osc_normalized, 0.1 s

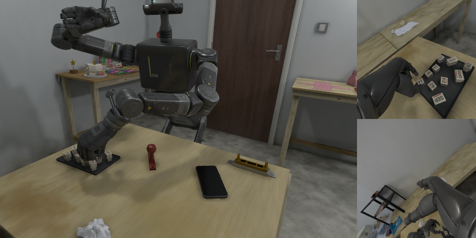R 512 -101 486, 72 68 -13, 69 -72 3, 96, tips 15 -12 123, 21 106 124, 4 106 125, -13 107 122, -28 104 102. L 669 11 59, -16 -26 -95, -85 53 0, 15, tips 15 -26 124, 15 -68 125, 6 -43 74, -10 -40 66, -21 -39 59. Camera 1159 486 439, -87 -32 -36, -36 93 3

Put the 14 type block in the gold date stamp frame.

[0.000, 0.000, 0.000, 0.000, 0.000, 0.000, -1.00, 0.000, 0.000, 0.000, 0.000, 0.000, 0.000, 0.000, 0.000, 0.000, 0.000, 0.000, 0.000, 0.000, 0.000, 0.000, -0.002, 0.000, -0.038, 0.000, 0.000, 0.000, 0.69, 0.000, 0.000, 0.000, 0.000, 0.000, 0.000, 0.000, 0.000, 0.000, 0.000, 0.000, 0.000, 0.000, 0.000, 0.000]
